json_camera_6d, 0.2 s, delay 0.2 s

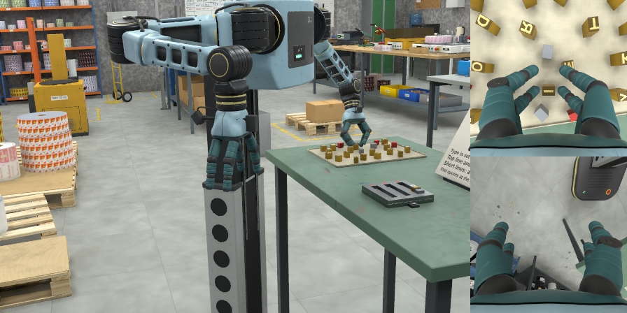R -1 36 1044, 4 97 25, 46 -24 85, 112, tips 19 -66 131, 19 66 131, -19 66 131, -19 -66 131. L 469 -54 2009, 8 98 -19, -99 6 -8, 29, tips 19 23 131, 19 -22 131, -19 -22 131, -19 23 131. Base. Camera 1369, -4 -97 -25
{"right": {"position": [-0.001, 0.036, 1.044], "rotation": [-0.885, -0.082, 0.459, 0.465, -0.241, 0.852], "gripper": 0.112, "thumb": [0.019, -0.066, 0.131], "index": [0.019, 0.066, 0.131], "middle": [-0.019, 0.066, 0.131], "ring": [-0.019, -0.066, 0.131]}, "left": {"position": [0.469, -0.054, 2.009], "rotation": [0.070, -0.191, -0.979, -0.995, 0.063, -0.084], "gripper": 0.029, "thumb": [0.019, 0.023, 0.131], "index": [0.019, -0.022, 0.131], "middle": [-0.019, -0.022, 0.131], "ring": [-0.019, 0.023, 0.131]}, "base": [0.000, 0.000, 0.000]}

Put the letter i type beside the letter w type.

{"right": {"position": [-0.001, 0.036, 1.044], "rotation": [-0.885, -0.082, 0.459, 0.465, -0.241, 0.852], "gripper": 0.112, "thumb": [0.019, -0.066, 0.131], "index": [0.019, 0.066, 0.131], "middle": [-0.019, 0.066, 0.131], "ring": [-0.019, -0.066, 0.131]}, "left": {"position": [0.469, -0.054, 2.008], "rotation": [0.071, -0.190, -0.979, -0.994, 0.063, -0.084], "gripper": 0.018, "thumb": [0.019, 0.017, 0.131], "index": [0.019, -0.018, 0.131], "middle": [-0.019, -0.018, 0.131], "ring": [-0.019, 0.018, 0.131]}, "base": [0.000, 0.000, 0.000]}
